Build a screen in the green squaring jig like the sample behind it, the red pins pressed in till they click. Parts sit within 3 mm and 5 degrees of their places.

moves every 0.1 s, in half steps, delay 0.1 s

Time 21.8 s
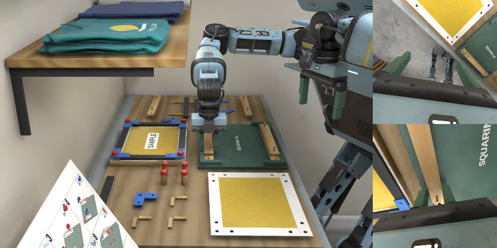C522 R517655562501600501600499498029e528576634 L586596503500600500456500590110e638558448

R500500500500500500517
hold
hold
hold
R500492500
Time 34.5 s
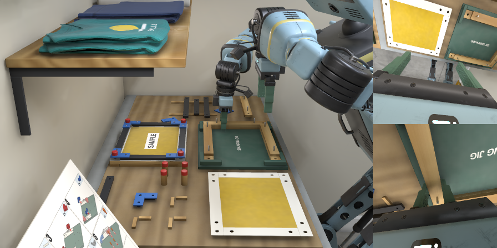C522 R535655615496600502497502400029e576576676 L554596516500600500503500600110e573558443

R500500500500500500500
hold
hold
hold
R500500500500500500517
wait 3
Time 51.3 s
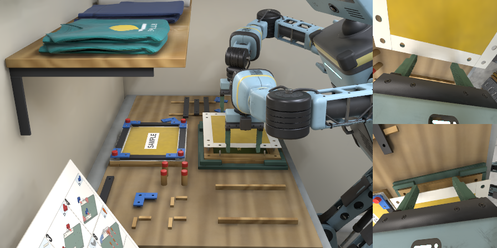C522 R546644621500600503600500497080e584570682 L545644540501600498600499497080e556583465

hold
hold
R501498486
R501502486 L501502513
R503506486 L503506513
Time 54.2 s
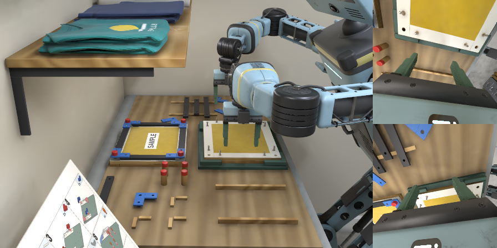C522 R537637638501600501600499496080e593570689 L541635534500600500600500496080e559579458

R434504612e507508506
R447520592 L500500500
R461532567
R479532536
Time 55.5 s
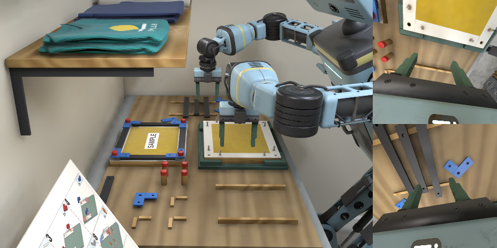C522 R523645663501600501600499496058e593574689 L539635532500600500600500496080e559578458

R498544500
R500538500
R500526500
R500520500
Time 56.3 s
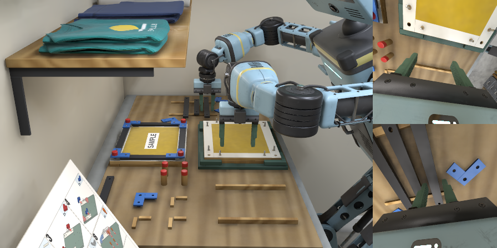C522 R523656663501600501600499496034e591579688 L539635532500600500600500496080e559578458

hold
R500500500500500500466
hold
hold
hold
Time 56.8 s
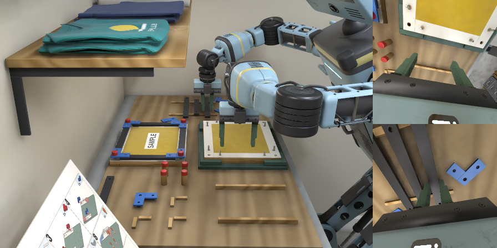C522 R523656663501600501600499496021e591579688 L539635532500600500600500496080e559578458

R500496500
R500478502
R500452498e509478504
R511426478e509466504
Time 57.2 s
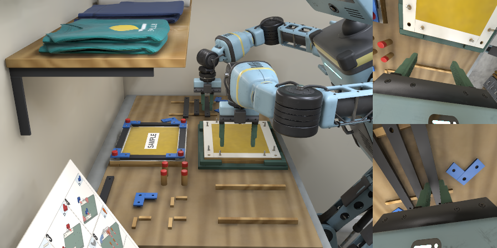C522 R523653663501600501600499496021e592576689 L539635532500600500600500496080e559578458

R526414453
R542442420
R554478394
R561498381e481488485
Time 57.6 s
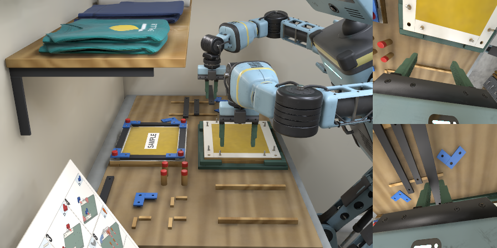C522 R529639650500600501600500496021e593571689 L539635532500600500600500496080e559578458

R562500377e471482477
R562500377e460484468
R562502379e452488460
R562502379e445486448
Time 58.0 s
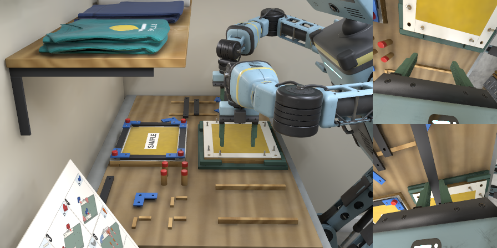C522 R543639623500600502600500496021e585568682 L539635532500600499600500496080e559578458

R562502379e439484436
R564500380e436488425
R562496379e435484410
R564500380e436488398
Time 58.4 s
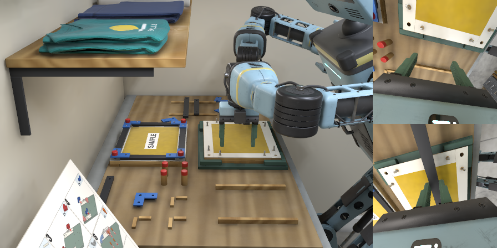C522 R554639600500600502600500496021e574565671 L539635532500600499600500496080e559578458

R561502383e442492389
R552508402e456494401
R541516425
R523518456
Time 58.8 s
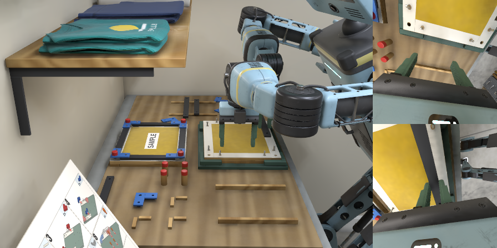C522 R568640573499600502600501497021e560563644 L539635532500600500600500496080e559578458

R509518481
hold
R500504500
R500500500
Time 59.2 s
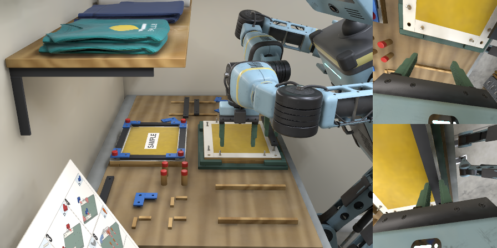C522 R570643569499600501600501496021e559565641 L539635532500600499600500496080e559578458

hold
hold
R500502500
R502508500502500500500
R502510499
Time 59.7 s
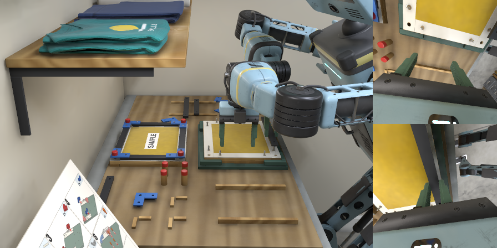C522 R570644569499600501600501496021e559565641 L539635532500600500600500496080e559578458

R500510498
R500512500
R500512502
R500500502
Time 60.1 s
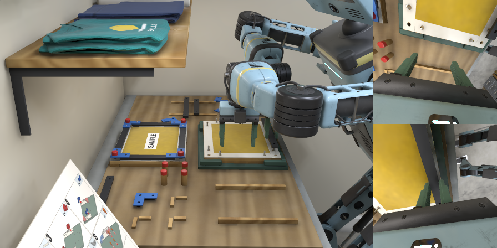C522 R570645569499600502600501497021e559566640 L539635532500600500600500496080e559578458

hold
R500500500
hold
hold
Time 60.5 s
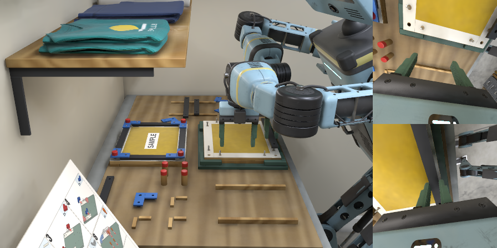C522 R570645569499600502600501496021e559566640 L539635532500600500600500496080e559578458

hold
R500496500
R500492500
R500490502
R500492502
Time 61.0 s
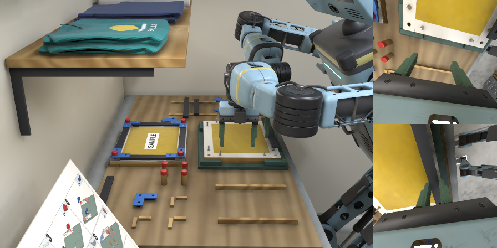C522 R570644569499600502600501496021e559566640 L539635532500600500600500496080e559578458

hold
hold
hold
R500502500
R500506500
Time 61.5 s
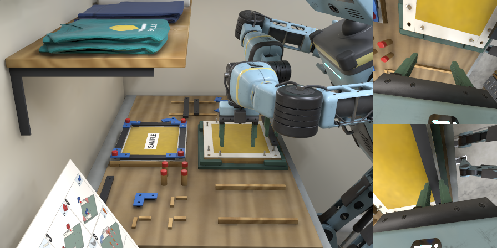C522 R570643569499600502600501496021e559565640 L539635532500600500600500496080e559578458

R500508500
R500510500
R500510500
R500512500
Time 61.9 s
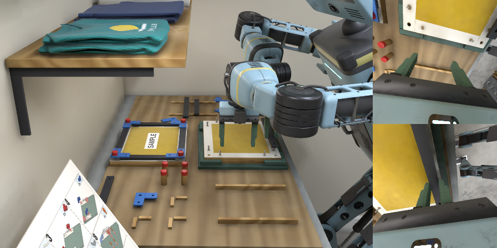C522 R570645569499600502600501496021e559566640 L539635532500600500600500496080e559578458

R500512498
R500512498498500500500
R500512498
R500514498
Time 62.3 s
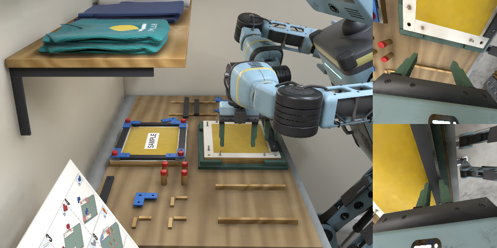C522 R570647569499600503600501497021e558567639 L539635532500600500600500496080e559578458

hold
R500500500500500500500
hold
hold
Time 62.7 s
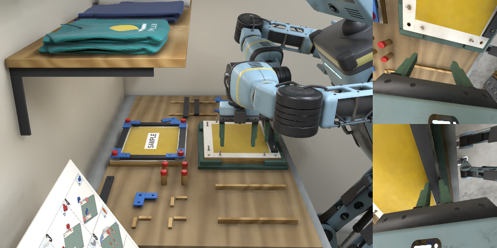C522 R570648569499600503600501497021e558568639 L539635532500600500600500496080e559578458

R500500500498500500500
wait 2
R500502500
R500506500498500500500
R500508500
hold
R500500500500500500500
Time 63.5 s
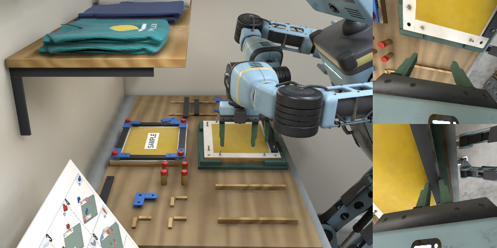C522 R570648569499600503600501497021e558568639 L539635532500600500600500496080e559578458

hold
hold
hold
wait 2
R500500500498500500514
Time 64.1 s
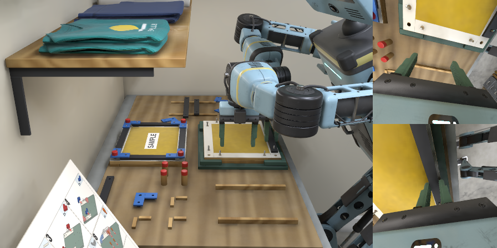C522 R570648569499600503600501497021e558568639 L539635532500600500600500496080e559578458

hold
hold
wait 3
R500500500500500500465
hold
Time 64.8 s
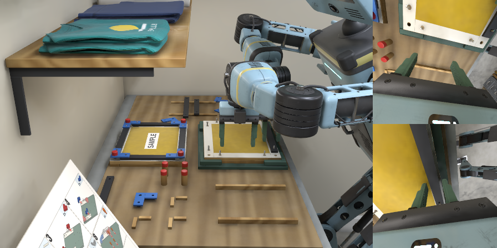C522 R570648569500600502600501497035e558568640 L539635532500600500600500496080e559578458

hold
hold
hold
hold
R500488500498500500500
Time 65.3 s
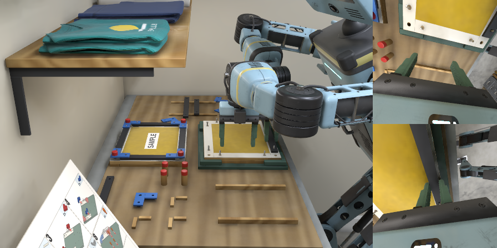C522 R570648569500600502600501497021e558568640 L539635532500600500600500496080e559578458

R500476500
R500476500494500499500
R500482500492500500500
R500490500
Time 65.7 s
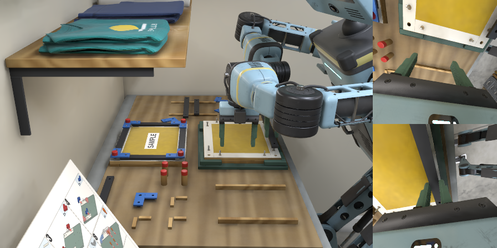C522 R570644569500600499600500497021e559567642 L539635532500600500600500496080e559578458

hold
hold
hold
hold
R500504502
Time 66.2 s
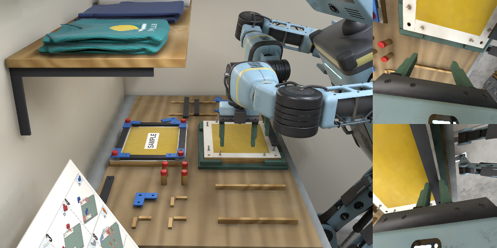C522 R570643569500600498600500497021e560567643 L539635532500600500600500496080e559578458

R501510504
R501512502
R500510500
R500510500
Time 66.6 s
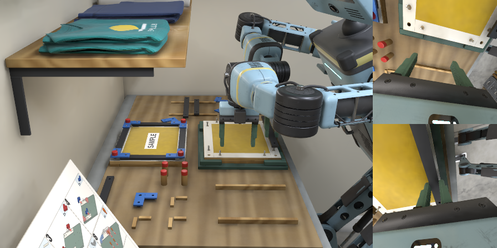C522 R570645570500600498600500497021e559568644 L539635532500600500600500496080e559578458

R500512502
R500512500
R500512500
R500512500
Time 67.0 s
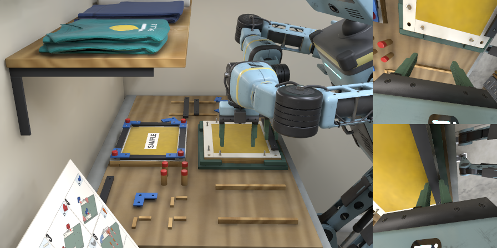C522 R570647570500600498600500497021e559570643 L539635532500600500600500496080e559578458

R500508500
R500504498
hold
hold
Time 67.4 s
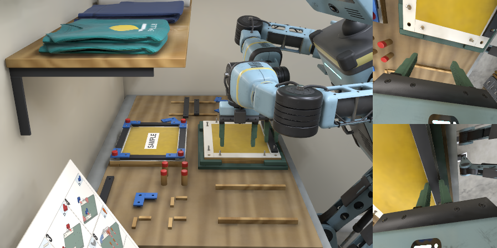C522 R570649570500600497600500497021e559570643 L539635532500600500600500496080e559578458

R500502500500500498516
hold
hold
hold
hold
